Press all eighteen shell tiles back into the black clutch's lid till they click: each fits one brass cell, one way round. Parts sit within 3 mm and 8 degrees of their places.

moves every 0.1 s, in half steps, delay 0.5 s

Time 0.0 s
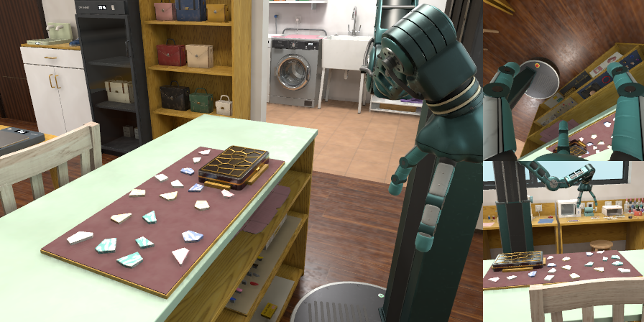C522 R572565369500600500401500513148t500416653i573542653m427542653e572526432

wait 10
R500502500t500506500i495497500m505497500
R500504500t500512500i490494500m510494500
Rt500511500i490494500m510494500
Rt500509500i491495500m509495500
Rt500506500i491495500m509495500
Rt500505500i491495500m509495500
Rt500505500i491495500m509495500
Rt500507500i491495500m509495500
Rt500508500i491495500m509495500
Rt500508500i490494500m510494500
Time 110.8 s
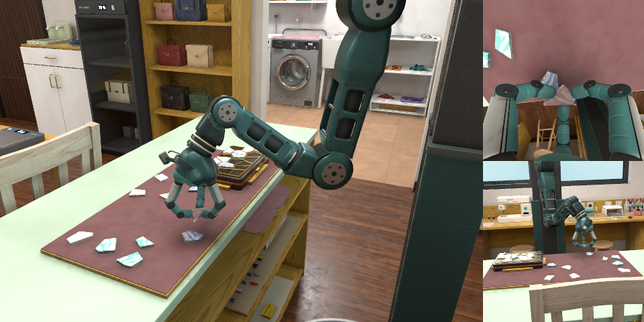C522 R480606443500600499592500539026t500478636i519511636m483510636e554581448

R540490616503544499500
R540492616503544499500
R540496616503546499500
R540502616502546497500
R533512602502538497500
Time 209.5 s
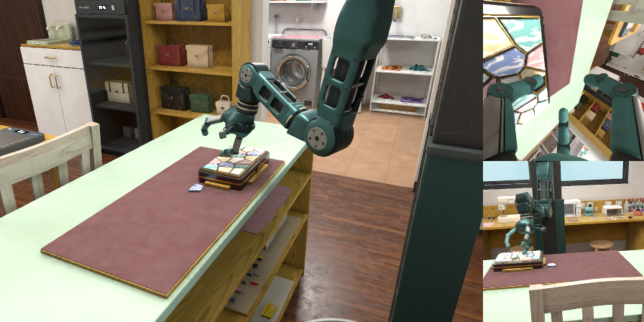C522 R484592520445566551455425548076t500454652i540523652m460523652e552567457

R471512464521420437500
R472514467509420433500
R472514469498420431500
R474518470488422432500
R475528469485418439500
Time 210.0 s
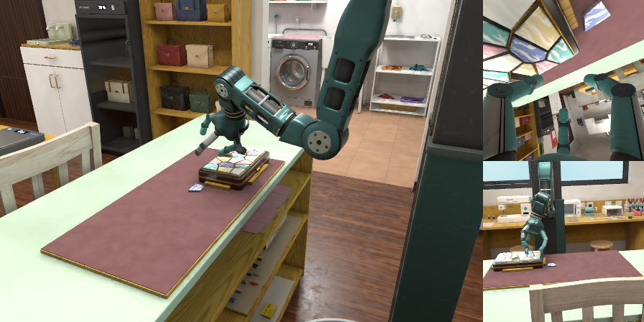C522 R476594509446576537416457467076t500454652i540523653m460523652e547566455

R477536470485418454500
R485542475491436474500
R492542483496460492500
R498532492500482500500
R499518497
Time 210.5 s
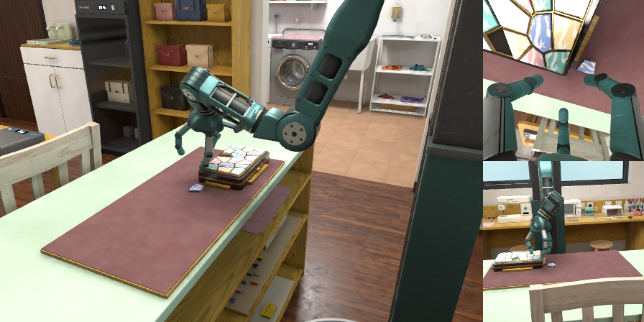C522 R470599499485598509454500411076t500454652i540523653m460523652e529560458

R500508500
hold
R499500502500500500500
hold
hold
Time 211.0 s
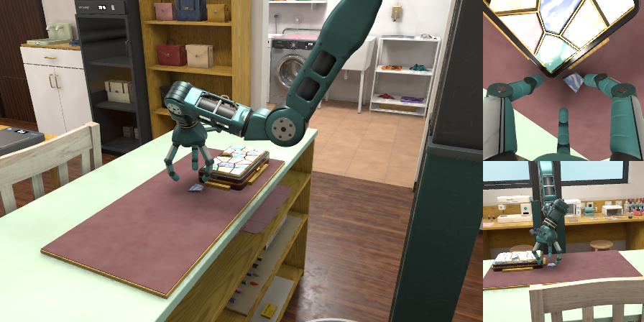C522 R467609494501600500495500400076t500454652i540523653m460523652e528560458

hold
R500510500
R500520500
R500522500
R500518500
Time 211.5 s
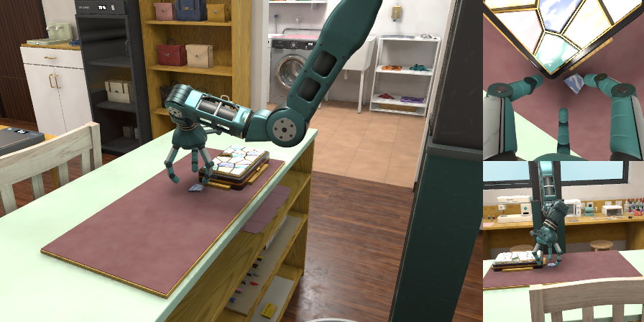C522 R467609494500600500495500400076t500454652i540523653m460523652e528560458

R500512500
R497506501
R488502504
R476500508
R470498509
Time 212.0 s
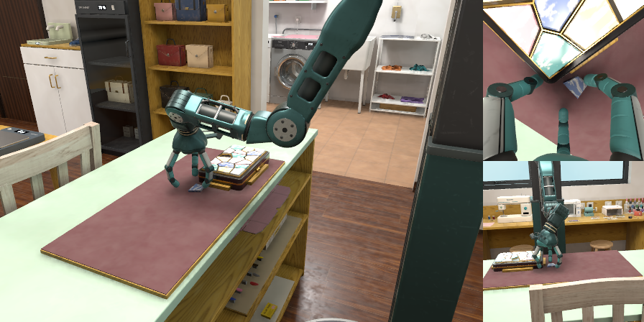C522 R467614494500600500494500400076t500454652i540523653m460523652e529560458

R470500509
R470500509
R470498509
R470498509
R470500509
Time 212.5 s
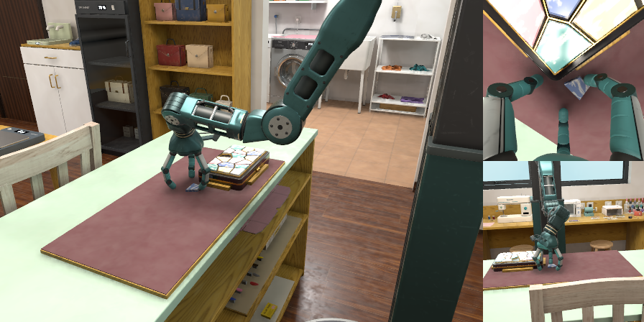C522 R462614496500600500494500400076t500454652i540523653m460523652e524558459

R470500509
R473500508
R485498504
R496496502
R503488499
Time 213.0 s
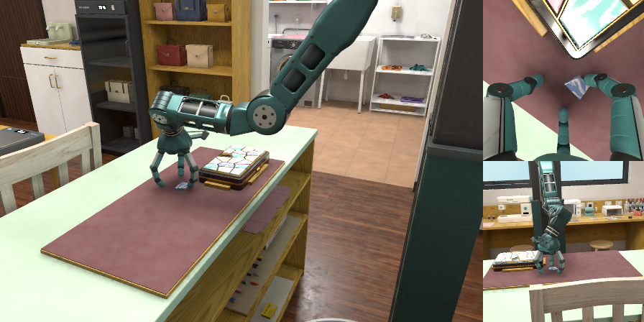C522 R454614498501600500495500400076t500454652i540523653m460523652e516553461

R506480499499504502500t500502499i497498498m502499499
R506478494500520500500t500508493i492496491m507496492
R510482490500542500500t500511488i490494486m510494487
R513490485500568500500t500512487i492495489m509495489
R518500481498582499500t500506497i498499500m503498499
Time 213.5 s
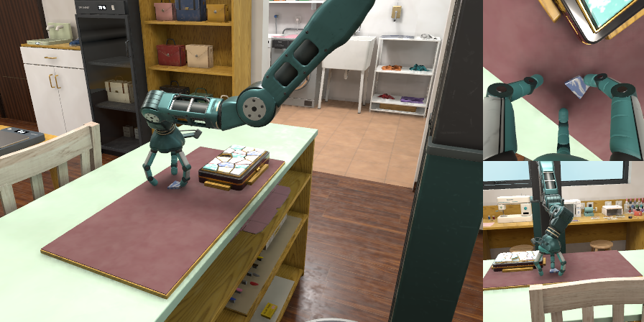C522 R451613499500600500494500400076t500454652i540523653m460523652e513550462

R514508483498570499500t500497502i500500498m500500498
R510514490501548498500t500498500i498499496m502499496
R506516494501524498500t500500496
R501514498t500503494m502499497
R500508500t500502498m500500499
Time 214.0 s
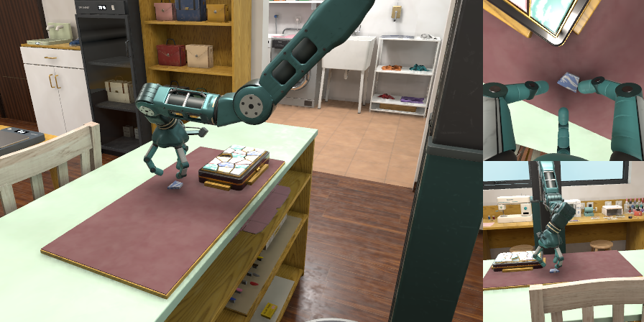C522 R454610496499600500449500414050t500468640i529517641m471517641e509547463

R500502500t500501501i497498498m503498498
Rt500499501i499499500m502499500
Rm501499499
Rt500503498i497498499m503498499
Rt500501499i499500500m501500500
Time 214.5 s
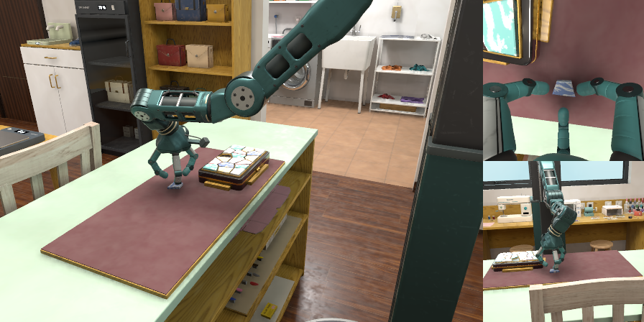C522 R455613494500600501431500427047t500468637i527516637m473516637e505544464

Rt500503498i497498498m503498499
Rt500501499i501501501m499501501
Rt500503499i499500500m501500500
Rt500501500i502501501m498501501
R500502500
R501518498
R504530498499496502500t500503500i498499500m502499500
R501528498t500505500i496498500m504498500
R500520500t500505500
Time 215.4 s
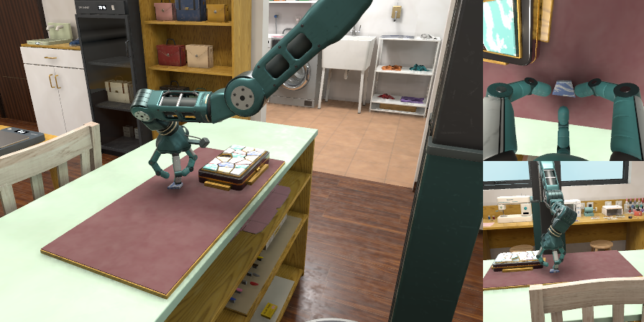C522 R455613494500600500432500427040t500471636i524514636m476514636e506544464

Rt500504500i496498500m504498500
R500502500t500503500i496498500m504498500
Ri496498500m504498500
Rt500499499i498499499m502499499
Rt500500499i497498498m503498498
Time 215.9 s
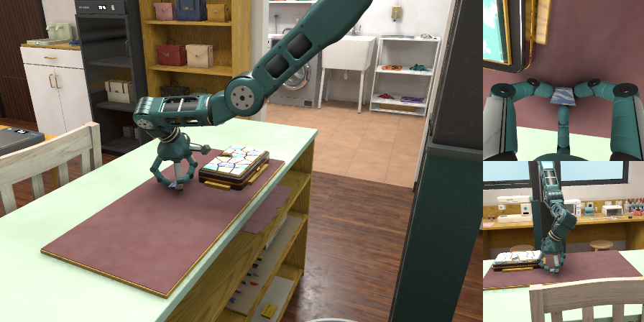C522 R455619494499600500433499426034t500475636i522513636m478513636e505544464

hold
R500498500i498499498
R500490500t500501499m502499498
R500478500501502503500
R503460502503508509500
R508448503507516519500
